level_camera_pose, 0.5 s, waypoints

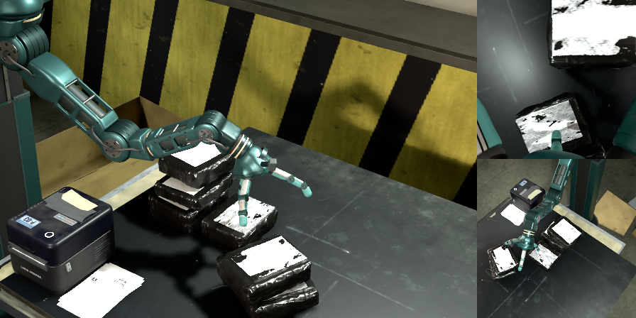R 104 941 1360, 31 89 -34, -95 29 -10, 148, tips 0 -109 135, 94 54 137, -94 54 138. Camera 1909, 2 51 86, 100 -4 0
R526735590531589466405529490148t500500500i500500500m500500500

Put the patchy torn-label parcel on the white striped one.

R527745600534585460407526475148i500501499m499500499
